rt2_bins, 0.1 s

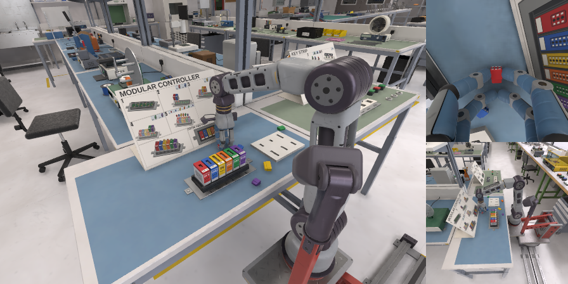R 731 43 17, 0 0 -100, 94 -33 0, 13, tips 18 -15 146, 18 14 147, -18 8 144, -18 -8 144. Base. Camera 137 493 520, 69 -46 -55, -57 -82 -4

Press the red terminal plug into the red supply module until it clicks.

0 128 128 128 128 128 128 255 128 127 128 128 129 128 128 128 128 128 128 128 128 128 128
